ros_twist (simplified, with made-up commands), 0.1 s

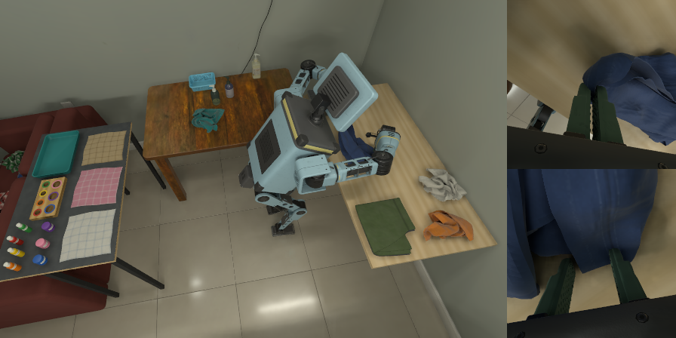R 580 1 816, 1 1 -100, 47 88 1, 38. L 412 237 941, 10 -10 -99, 52 -84 14, 5. Base. Camera -301 -886 2207, 6 55 -83, 99 -16 -4

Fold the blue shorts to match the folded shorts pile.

right_twist: {linear: {x: -0.006, y: -0.004, z: 0.005}, angular: {x: 0.02, y: 0.02, z: 0.00}}
right_gripper: {position: 0.035}
left_twist: {linear: {x: 0.000, y: 0.000, z: 0.000}, angular: {x: 0.00, y: 0.00, z: 0.00}}
left_gripper: {position: 0.000}
cmd_vel: {linear: {x: 0.000, y: 0.000}, angular: {z: 0.00}}
